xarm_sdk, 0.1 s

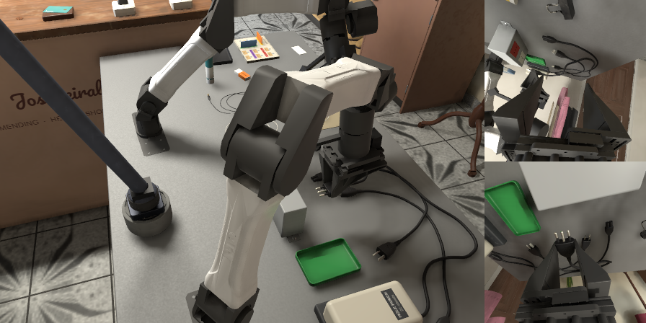R 355 -136 98, 12 -4 -99, 7 100 -3, 32. L 479 57 137, -11 -73 -68, 99 -5 -10, 75. Camera 4 -548 659, 26 67 -69, 93 -36 0
right.set_servo_cartesian([354.8, -135.8, 97.6, -178.2, 7.2, 176.0])
right.set_gripper_position(361)
left.set_servo_cartesian([479.1, 57.0, 136.9, -171.3, 46.9, 93.3])
left.set_gripper_position(850)

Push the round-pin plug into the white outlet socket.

right.set_servo_cartesian([352.9, -134.4, 98.2, -178.1, 7.3, 175.9])
right.set_gripper_position(306)
left.set_servo_cartesian([478.9, 57.3, 136.9, -171.2, 46.9, 93.5])
